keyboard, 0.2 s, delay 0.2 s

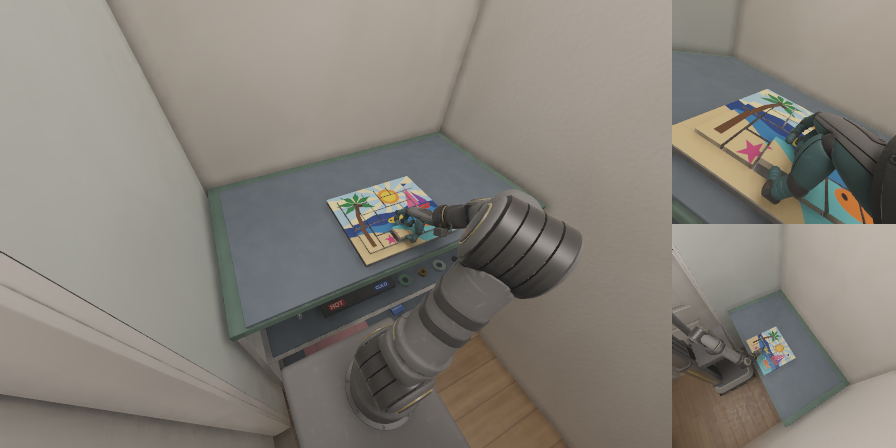R 186 540 457, -43 90 -6, -44 -14 89, 24, tips 13 14 91, 13 64 91, 6 38 53. Base. Camera 584, 0 74 67, 100 0 0

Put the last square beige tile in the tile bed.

> a1 f1 x15
